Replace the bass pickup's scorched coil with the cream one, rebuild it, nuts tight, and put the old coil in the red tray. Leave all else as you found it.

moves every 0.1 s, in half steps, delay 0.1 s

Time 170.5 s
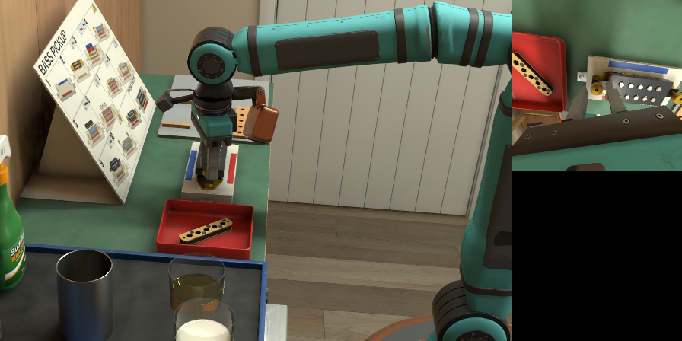C529 R486698596500600500456500590034

R503498500500352500500
R503498500500350500500
R503498500500350500500
R500498500500348500500
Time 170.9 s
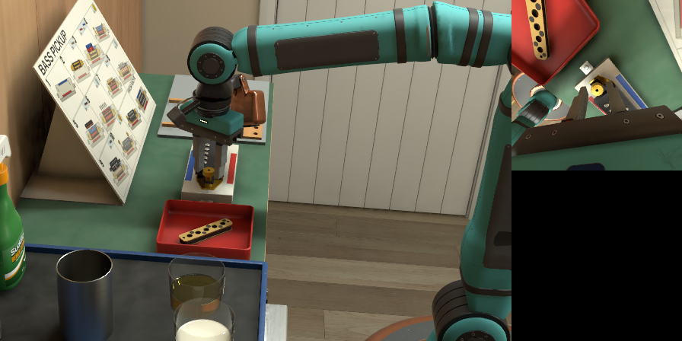C529 R486698596500600500405500531034

R500498500500348500500
R502498499500348500500
R503498500500348500500
R503498500500350500500
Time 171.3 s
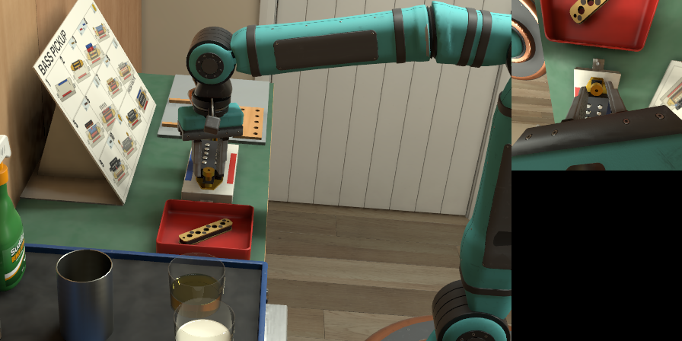C529 R486698596501600500409501460034

R503498500498350501500
R503498500498350501500
R503496500498348501500
R503496500500348500500
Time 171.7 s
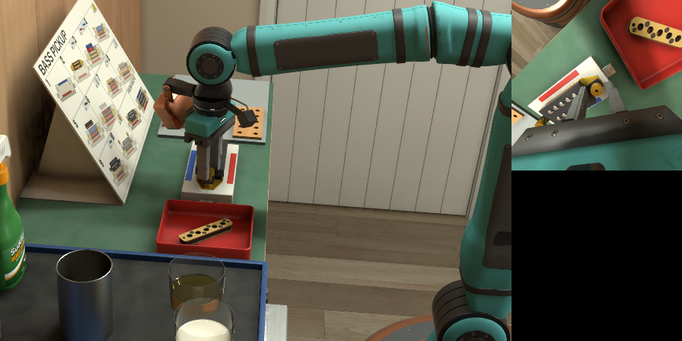C529 R486698596501600500468500405034

R500498500500348500500
R500498500500350500500
R500498500498350501500
R503498500498350501500
